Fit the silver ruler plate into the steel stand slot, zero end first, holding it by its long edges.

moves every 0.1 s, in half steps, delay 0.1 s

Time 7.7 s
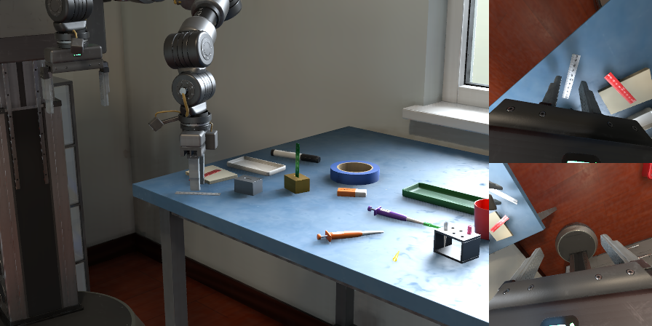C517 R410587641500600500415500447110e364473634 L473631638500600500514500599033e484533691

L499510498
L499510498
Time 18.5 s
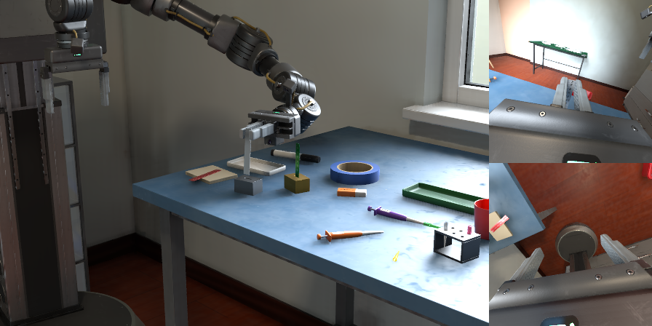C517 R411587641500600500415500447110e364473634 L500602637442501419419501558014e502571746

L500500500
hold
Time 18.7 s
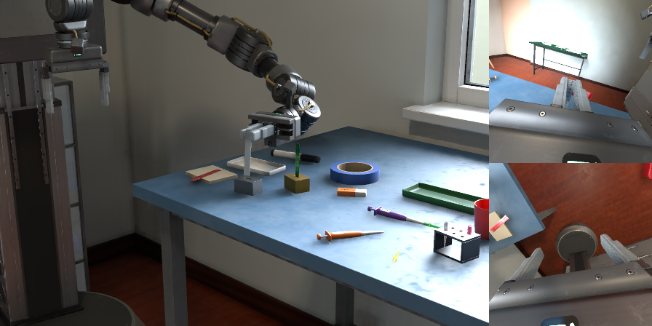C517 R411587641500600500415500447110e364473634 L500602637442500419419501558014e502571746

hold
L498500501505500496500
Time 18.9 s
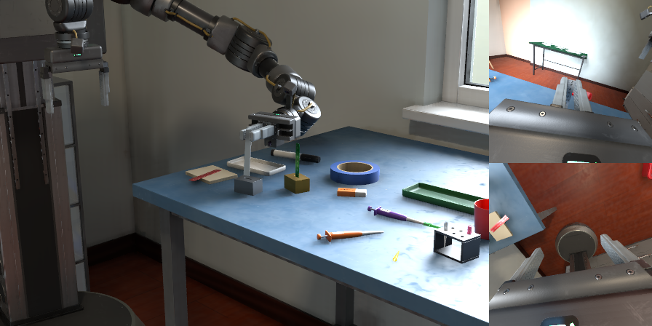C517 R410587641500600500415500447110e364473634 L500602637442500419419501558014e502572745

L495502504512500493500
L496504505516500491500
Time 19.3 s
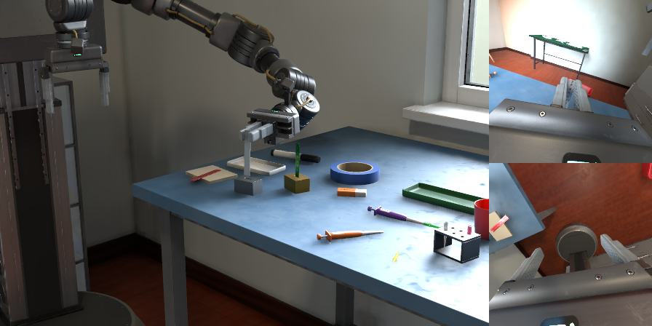C517 R410587641500600500415500447110e364473634 L499603638442508419419500558014e503569747

L497508502506500495500
hold
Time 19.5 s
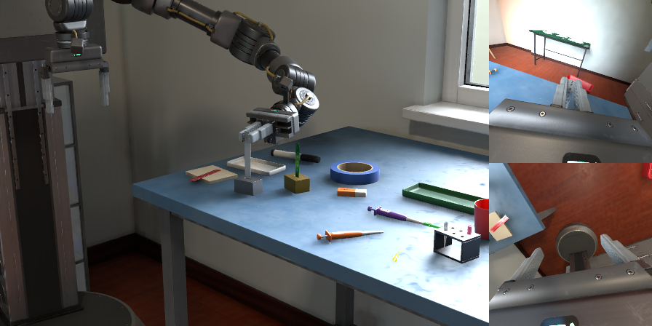C517 R410587641500600500415500447110e364473634 L499604638442512419419500558014e504568748

L500502500
hold
hold
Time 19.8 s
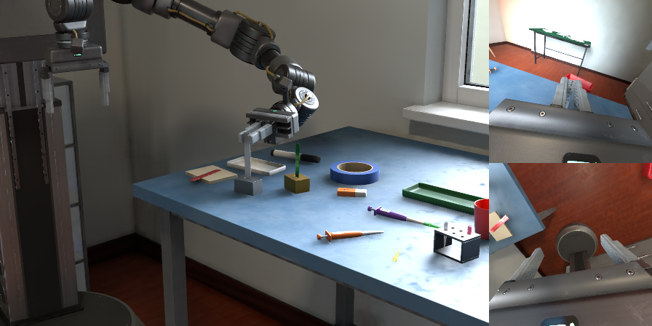C517 R411587641500600500415500447110e364473634 L499605638442513419419500558014e504567748

hold
L498502501
L497504500
L497506500
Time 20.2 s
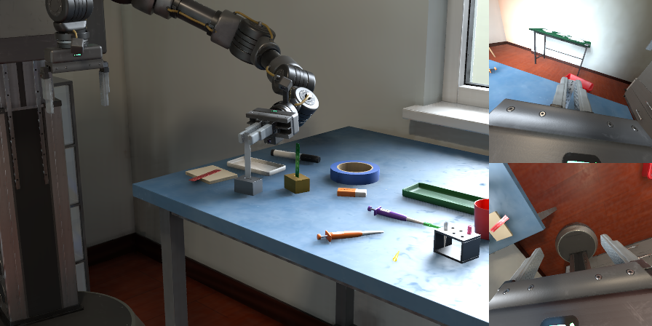C517 R411587641500600500415500447110e364473634 L499605638442513419419500558014e504567748

L500504500
L500504500
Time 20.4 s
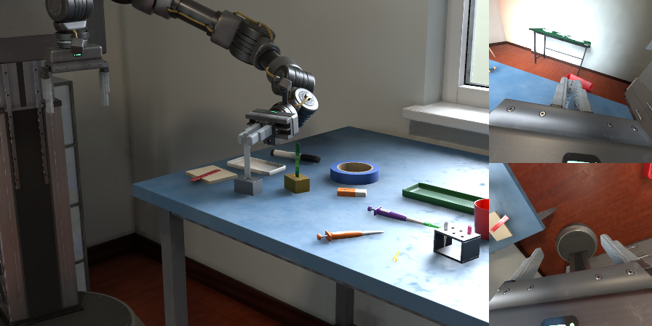C517 R411587641500600500415500447110e364473634 L499605638442513419419500558014e504568748

L500504500
L499508498
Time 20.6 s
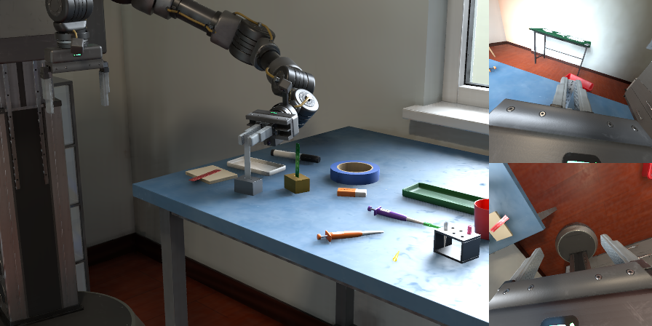C517 R411587641500600500415500447110e364473634 L499606638442513419419500558014e504568747

L500512500
L499512498
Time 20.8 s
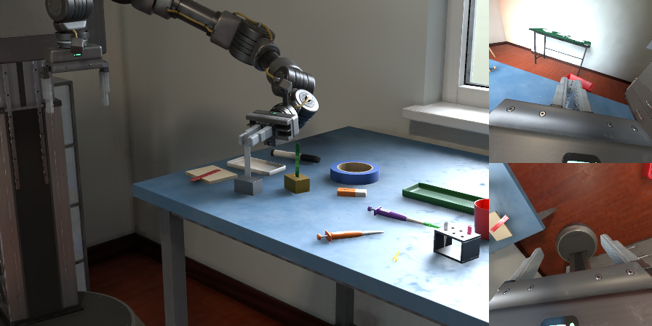C517 R410587641500600500415500447110e364473634 L499606638443513419419500558014e504568747

L500510500
L498510501
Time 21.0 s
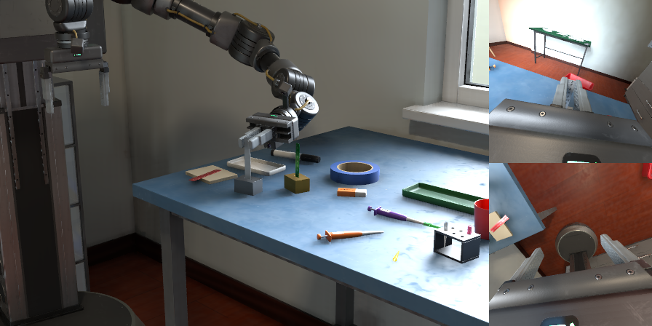C517 R411587641500600500415500447110e364473634 L499608638442513419419500558014e504568747

L498510501
L500512500
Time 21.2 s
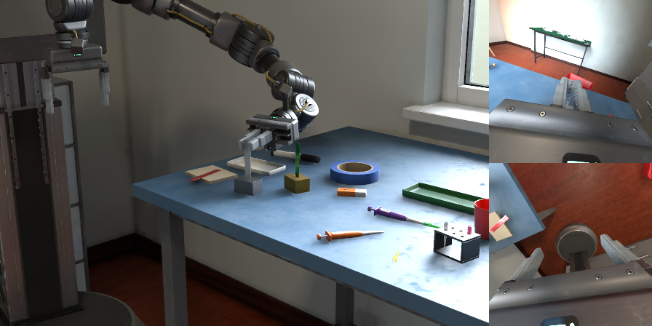C517 R411587641500600500415500447110e364473634 L499609638442513419419500558014e503569746

L500512500
L500510500
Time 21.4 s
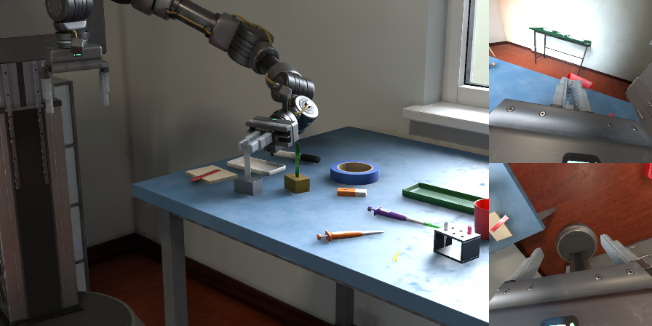C517 R410587641500600500415500447110e364473634 L499610638442513419419501558014e503569746

L497510500
L497510500
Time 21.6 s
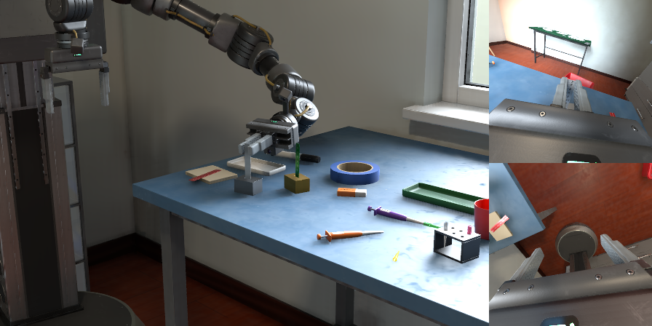C517 R411587641500600500415500447110e364473634 L499611638442513419419500558014e503570745

L500510500
L500508500
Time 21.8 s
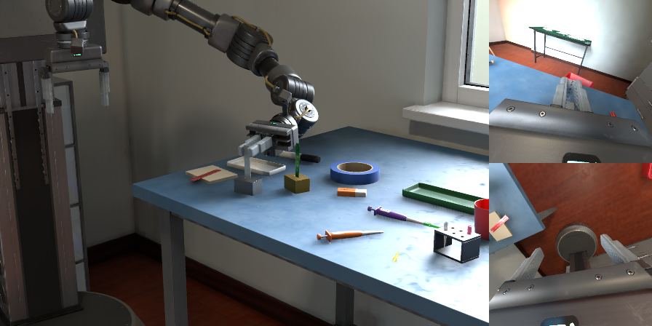C517 R411587641500600500415500447110e364473634 L499612638442513419419500558014e502570745

hold
hold
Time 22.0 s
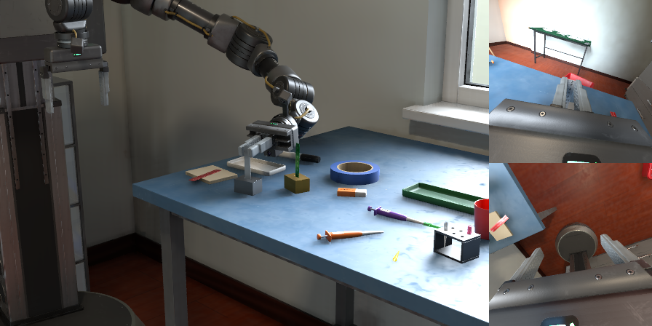C517 R410587641500600500415500447110e364473634 L499612638442513419419500558014e502570745

L500502500
hold
hold
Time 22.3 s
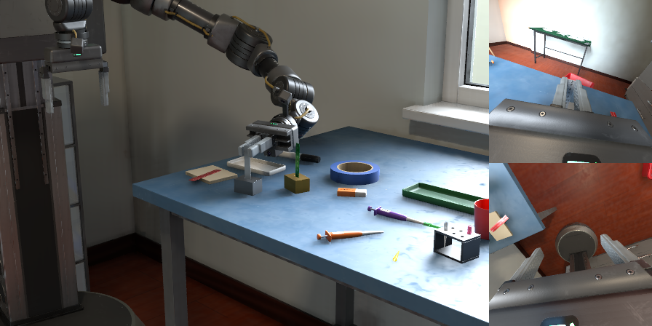C517 R410587641500600500415500447110e364473634 L499612638442513419419500558014e502570745

hold
L500502500
hold
L500502500500500500530
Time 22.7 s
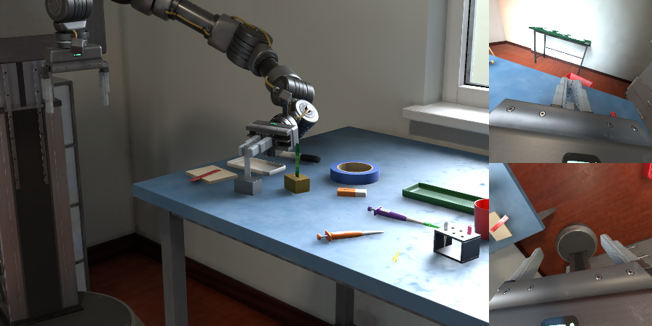C517 R410587641500600500415500447110e364473634 L499612638442513419419500558014e502570745

hold
hold
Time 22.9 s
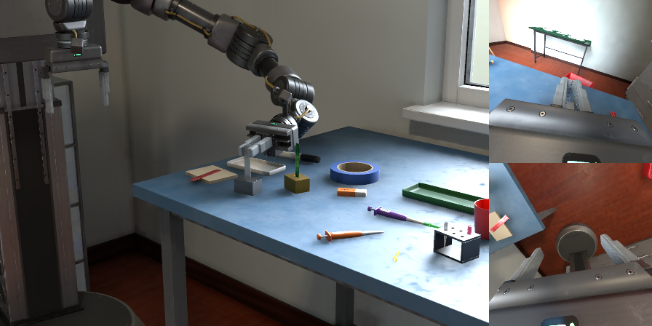C517 R410587641500600500415500447110e364473634 L499612638442513419419500558015e502570745

hold
hold
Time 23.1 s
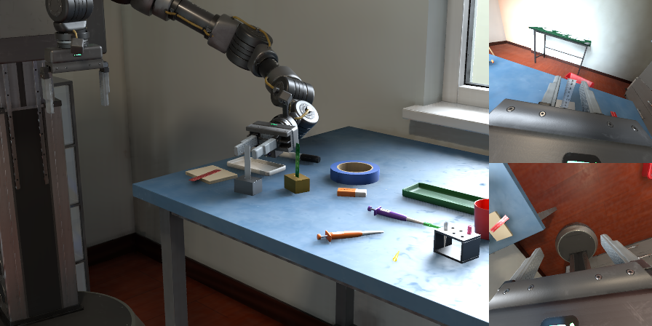C517 R411587641500600500415500447110e364473634 L499612638442513419419500558043e502570745

hold
L501496502
L505490506503500500500
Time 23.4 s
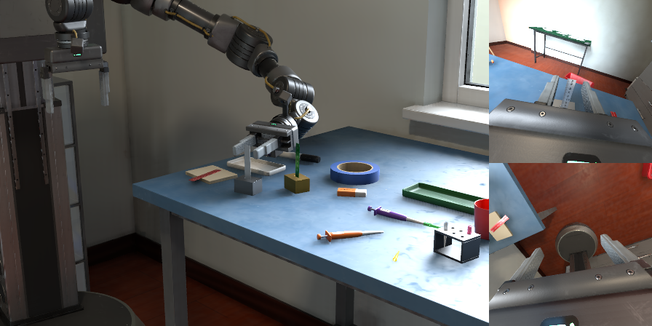C517 R410587641500600500415500447110e364473634 L499612638442513419419500558044e502570745

L509482513
L514470522
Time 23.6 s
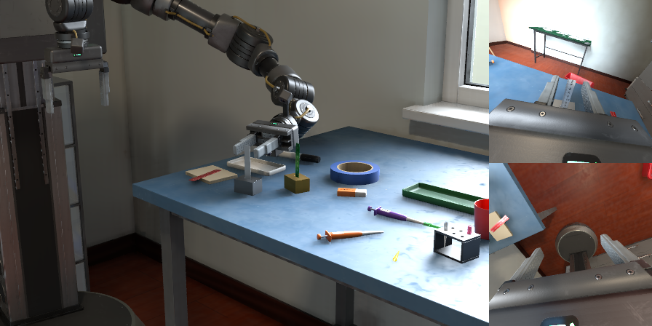C517 R411587641500600500415500447110e364473634 L499611638442513419419500558044e503570745

L517458527
L520442530
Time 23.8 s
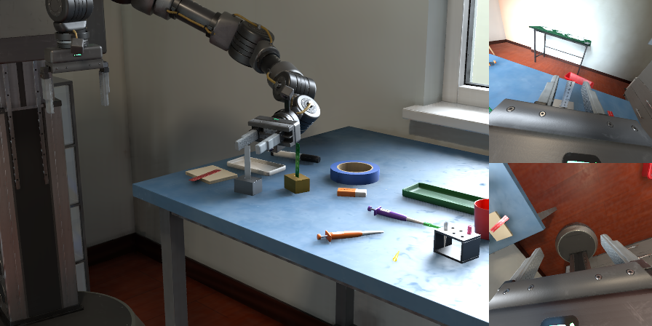C517 R411587641500600500415500447110e364473634 L500609640442514419419499558044e504568748

L520436527
L517442523
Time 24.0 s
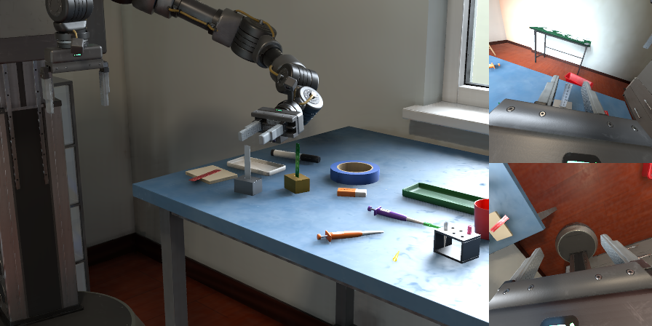C517 R411587641500600500415500447110e364473634 L502604643442514419419499558044e506566752

L511454514
L506468508
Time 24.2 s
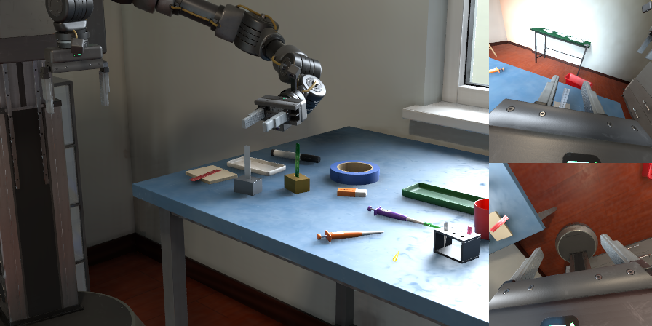C517 R411587641500600500415500447110e364473634 L504598645443514419418500558044e507562755

L504480505
L501490502
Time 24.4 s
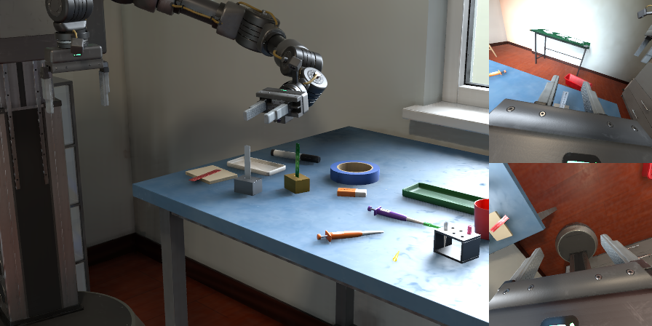C517 R410587641500600500415500447110e364473634 L505594646443514419419500558044e508561757

hold
hold
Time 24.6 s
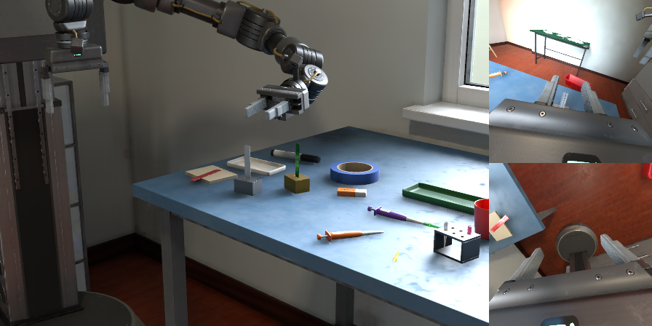C517 R411587641500600500415500447110e364473634 L505593647442514419419499558044e508560757

hold
hold
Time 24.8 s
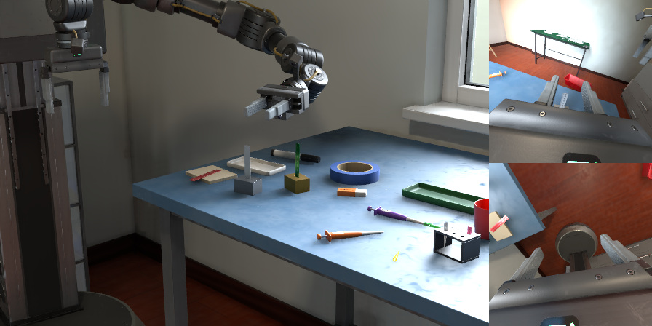C517 R411587641500600500415500447110e364473634 L505593647442514419419499558044e508560757

hold
L498500501
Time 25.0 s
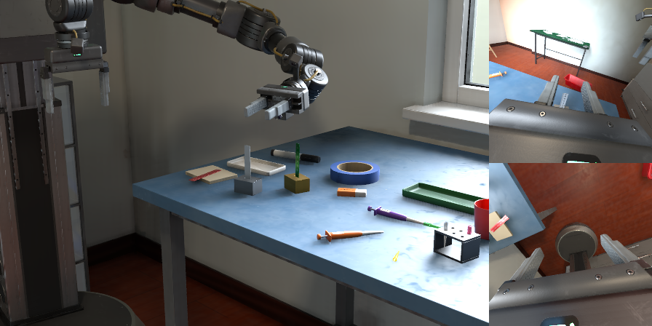C517 R411587641500600500415500447110e364473634 L505593647442514419419499558044e508560757

hold
hold
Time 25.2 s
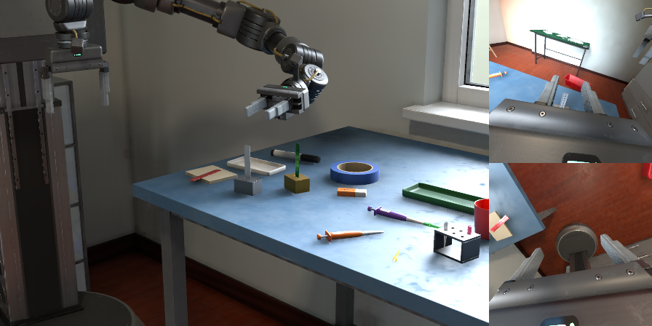C517 R411587641500600500415500447110e364473634 L505593647442514419419499558044e508560757

hold
hold
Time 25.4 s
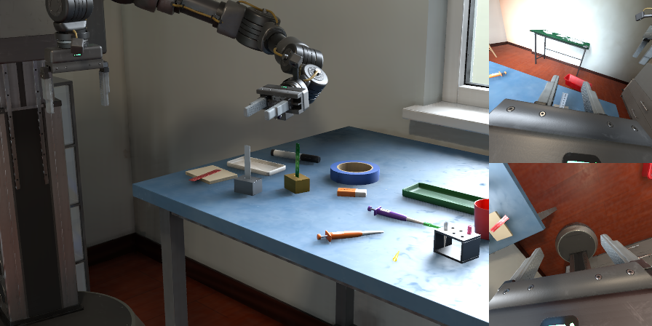C517 R411587641500600500415500447110e364473634 L505593647442514419419499558044e508560757

done
